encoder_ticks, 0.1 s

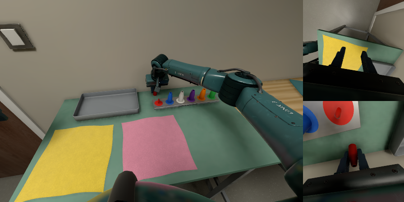R joints 81 18 -85 57 -110 70 -140, 668 -135 29, 35 2 -94, -1 100 2, 22. L joints 89 75 -72 108 95 -106 -56, 401 381 172, 1 0 -100, 100 0 1, 44. Torso joints 332. Base. Head -10 41. Camera 112 -15 448, 74 -13 -66, -18 -98 0
2971,2257,1078,2691,792,2849,454,22,3065,2900,1228,3271,3131,839,1406,44,332,0,0,2048,1932,2518

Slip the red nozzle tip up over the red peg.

2979,2260,1080,2696,796,2858,455,17,3065,2900,1228,3272,3131,839,1406,44,332,0,0,2048,1932,2518
